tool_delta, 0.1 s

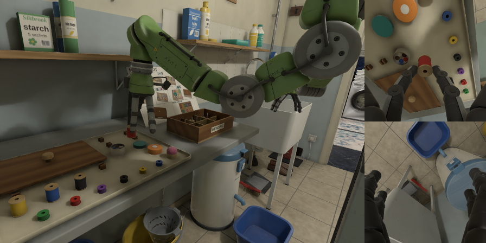R 616 269 1159, 0 100 0, -100 0 -8, 126, tips 18 -74 147, 18 74 147, -18 74 147, -18 -74 147. L -126 202 591, -9 100 -4, 38 -1 -92, 126, tips 18 103 129, 18 -105 127, -18 -19 155, -18 20 156. Base. Camera 331, 1 31 95, 100 -5 0

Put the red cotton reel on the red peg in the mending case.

R500500500 L543465496500501500500t500500500m500502499r500497499 B500500500
